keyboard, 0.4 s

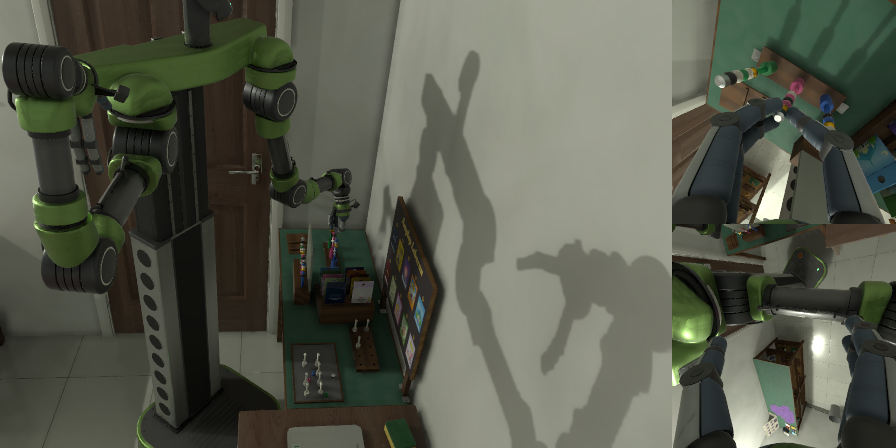R -393 462 908, 1 90 43, 7 42 -90, 126, tips 0 -75 146, 12 74 147, -12 74 147. L 119 1278 1839, -12 97 22, 47 25 -85, 4, tips 0 10 148, 12 -10 146, -12 -11 147. Base. Camera 2165, 5 56 82, 100 -9 0

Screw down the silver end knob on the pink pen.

L> a4 e41 x4 thumb 0 3 -1 index 0 -2 2 middle 0 5 0
